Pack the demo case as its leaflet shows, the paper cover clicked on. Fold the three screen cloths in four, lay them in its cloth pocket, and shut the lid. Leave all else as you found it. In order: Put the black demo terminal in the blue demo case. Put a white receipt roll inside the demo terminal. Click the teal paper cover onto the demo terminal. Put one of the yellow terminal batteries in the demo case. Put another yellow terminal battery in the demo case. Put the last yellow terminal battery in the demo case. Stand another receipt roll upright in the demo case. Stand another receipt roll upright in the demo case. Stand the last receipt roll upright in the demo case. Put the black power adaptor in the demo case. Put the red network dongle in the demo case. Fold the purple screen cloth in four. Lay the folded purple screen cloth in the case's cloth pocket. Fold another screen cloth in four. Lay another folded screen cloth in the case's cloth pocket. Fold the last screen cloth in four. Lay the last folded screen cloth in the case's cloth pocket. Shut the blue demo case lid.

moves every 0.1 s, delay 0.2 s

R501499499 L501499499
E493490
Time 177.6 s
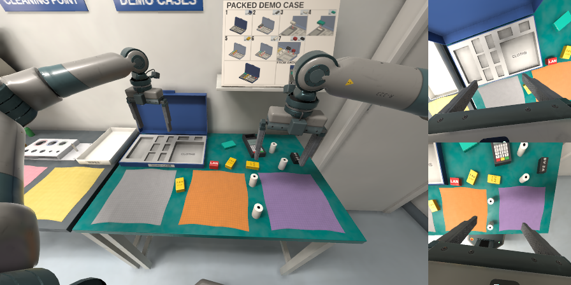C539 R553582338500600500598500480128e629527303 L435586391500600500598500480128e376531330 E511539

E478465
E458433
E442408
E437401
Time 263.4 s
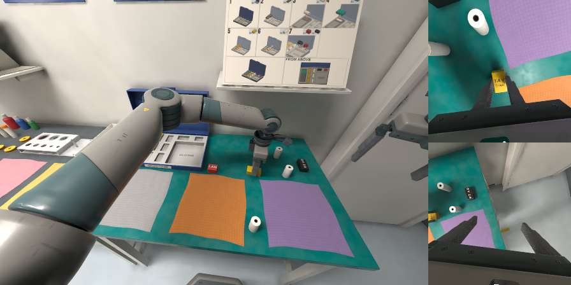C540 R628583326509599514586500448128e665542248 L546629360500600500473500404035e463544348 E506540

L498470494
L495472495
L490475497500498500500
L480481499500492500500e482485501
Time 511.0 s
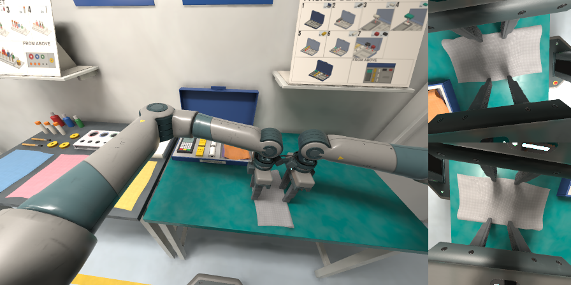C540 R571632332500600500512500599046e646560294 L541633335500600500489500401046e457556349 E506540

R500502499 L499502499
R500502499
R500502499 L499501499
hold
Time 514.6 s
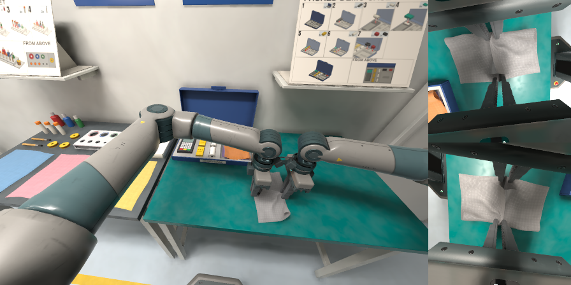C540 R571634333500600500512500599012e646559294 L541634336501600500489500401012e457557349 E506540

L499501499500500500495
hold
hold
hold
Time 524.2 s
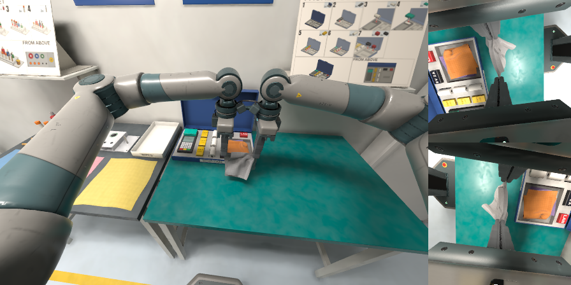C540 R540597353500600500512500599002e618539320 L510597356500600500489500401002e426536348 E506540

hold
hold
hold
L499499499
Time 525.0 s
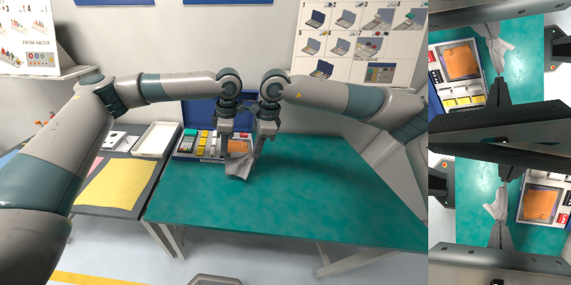C540 R540597353500600500511500599002e618539320 L510597356500600500489500401002e426536348 E506540

hold
hold
hold
hold
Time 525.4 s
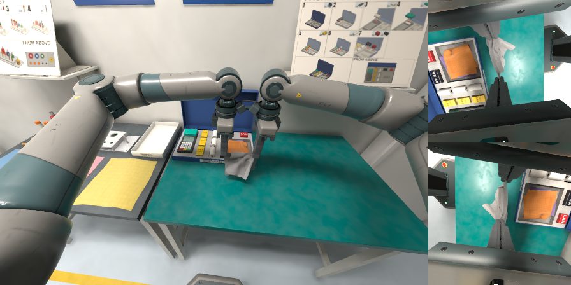C540 R540597353500600500512500599002e618539320 L510597356500600500489500401002e426536348 E506540

hold
hold
hold
hold
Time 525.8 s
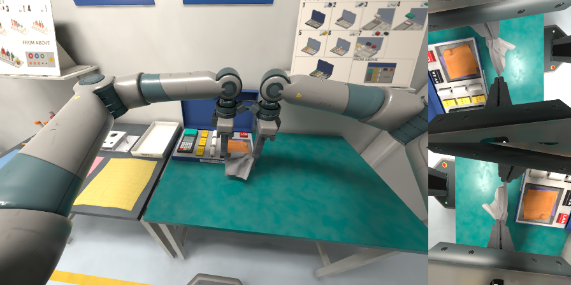C540 R540597353500600500512500599002e618539320 L510597356500600500489500401002e426536348 E506540

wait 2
R499499505500498500500 L499499505
R499500511500497500500 L499500512
R499501516500496500500 L499500516
R499501517500496500500 L498501517
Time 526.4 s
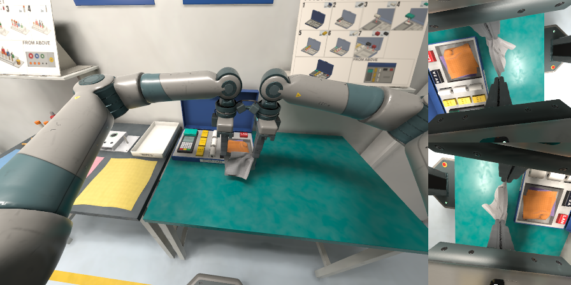C540 R540597355500600500510500600002e617539321 L510597358500600500489500401002e426536349 E506540

R499501517501495500500 L498501516
R499501516501495500500 L499502516
R499502515501495500500 L499502516
R499502516500496500500 L500503516
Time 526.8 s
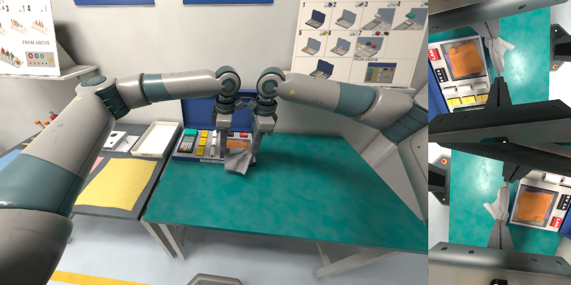C540 R540598361500600500504500600002e615540322 L509598364500600500489500401002e426537349 E506540

R500503516500496500500 L500503516
R500504516500496499500e493501504 L500504516
R501505516501495499500 L500504516
R500505516501495500500 L500505516
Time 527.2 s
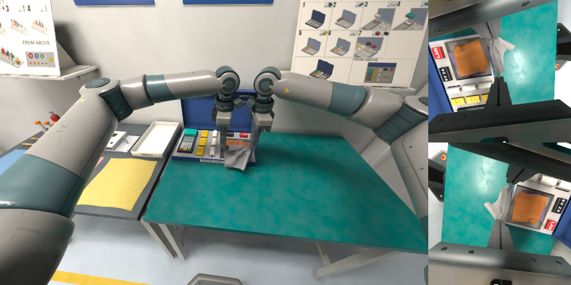C540 R540599367500600499498501600002e612541323 L510600370500600499489499401002e428539349 E506540

R501506516 L500505516
R501507517500498500500 L501506517
R502507518500498500500 L502507518
R502507518501498500500 L502508518
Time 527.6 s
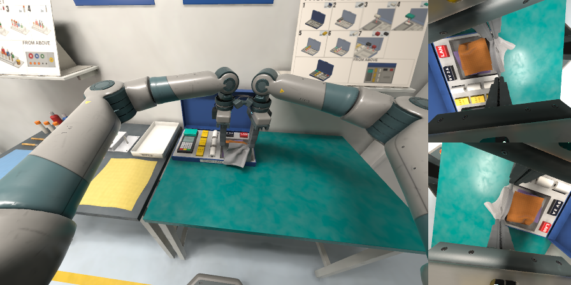C540 R540602373500600499494501600002e610542325 L510602377500600500489500401002e430540349 E506540

R502508517501498500500 L502509518
R502508517501498500500 L501509517e509504501
R501509516 L501509516
R501510516 L501509515
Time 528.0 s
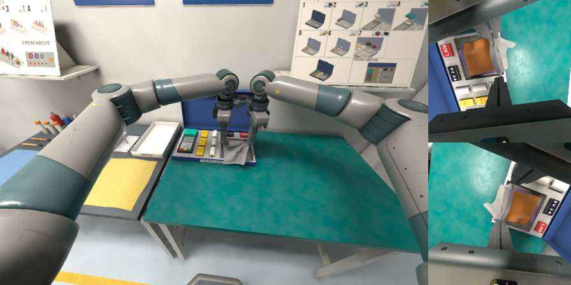C540 R541605380500600500491500600002e607544326 L511605384500600499489499401002e433542350 E506540

R501510515 L501510515
R502510515 L501511515
R502510514 L501511515
R502511514 L502510514
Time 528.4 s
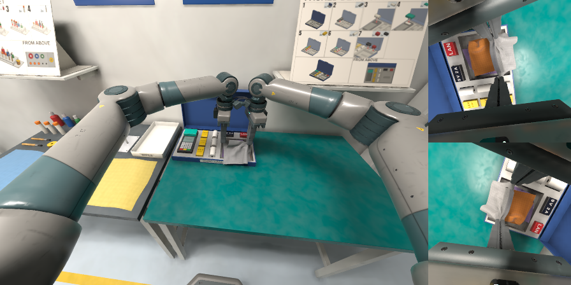C540 R542609386500600500491500600002e604546328 L511609390500600499489499401002e436544350 E506540

R501511514 L502510514
R501511514 L501511514
R501510514 L500511514
R502510514 L501511514
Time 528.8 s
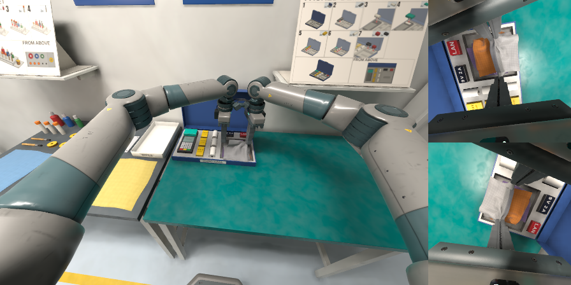C540 R542614392499600500491500600002e601549329 L512614395500600500489500401002e439547350 E506540

R502510514 L501510514
R501511514 L501510514
R501511514 L501511514
R501511514 L501511513
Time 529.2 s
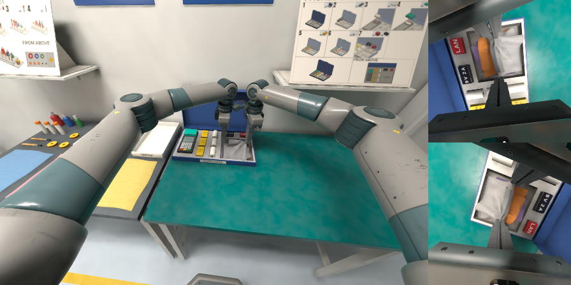C540 R543618397500600500491500600002e597551331 L512618401500600499489499401002e444550350 E506540

R501510513 L501510513
R501509512 L501509512
R501507510 L501508510
R501507509 L500507509
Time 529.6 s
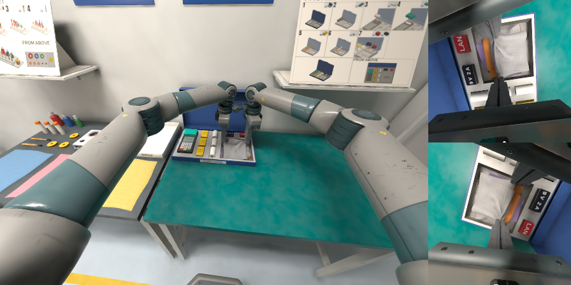C540 R544622402499600500491500600002e593553332 L513622406500600499489499401002e449552350 E506540

R501506507 L500506507
R501505506 L500504506
L500502503
hold
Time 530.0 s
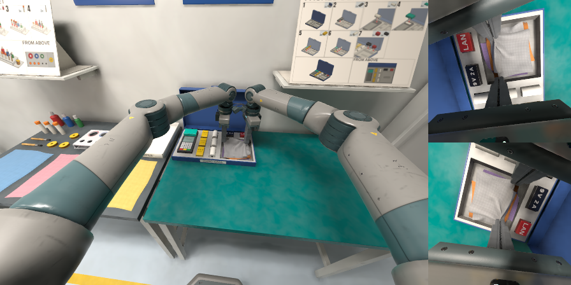C540 R544625406500600500491500600002e590554333 L514625409500600500489500401002e452554350 E506540

hold
hold
L499499499
hold
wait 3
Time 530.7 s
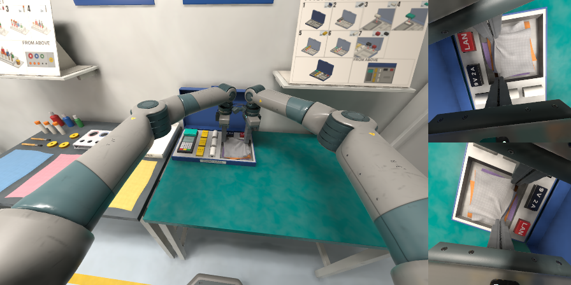C540 R544625406500600500491500600002e589555333 L514625410500600500489500401002e453554350 E506540

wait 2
R500499500500500499514 L500499499500500500514
R500499500500500499522 L500499500500500500522
R499498501 L500498500
R500496501500500500504 L500496501500500499504
R500492501502500500500 L500492501502500499500
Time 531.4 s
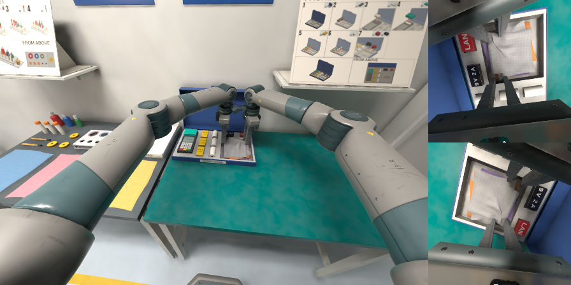C540 R544625407500600500491500600024e588554333 L514625410500600500489500401024e453554349 E506540

R500488500504500500500 L499488500504500499500
R500486499505500500500 L499485499505500500500e492489501
R500485499506500500500 L499485499505500500500
R500484500506500499500 L500484500505500499500
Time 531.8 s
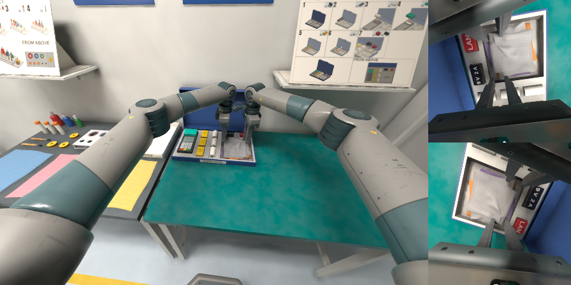C540 R544621407500600504491496599028e591553333 L514621411501600504489504401028e450552350 E506540

R500485500505500499500 L500486500505500499500
R499490500 L500490500504500499500
L499495499
R500498499501500500500
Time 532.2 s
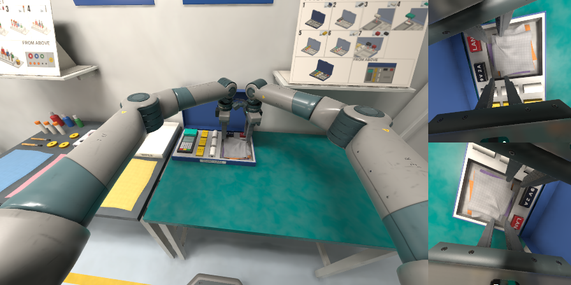C540 R544617408501600510491490599028e594550332 L514617411502600510489510401028e447548350 E506540

hold
hold
hold
hold
